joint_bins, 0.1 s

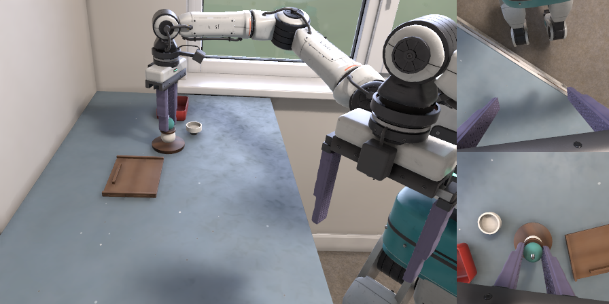R joints 41 113 -49 75 -73 89 -148, 235 -708 71, 0 0 -100, 90 44 0, 33. L joints 117 -1 -82 80 -64 101 -95, 365 -74 193, 0 0 -100, 0 100 0, 128. Torso joints 215. Base. Camera 782 78 555, -61 -61 -51, -73 68 6

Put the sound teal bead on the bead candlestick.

128 128 128 129 128 128 128 131 128 128 128 128 128 128 128 255 128 128 128 128
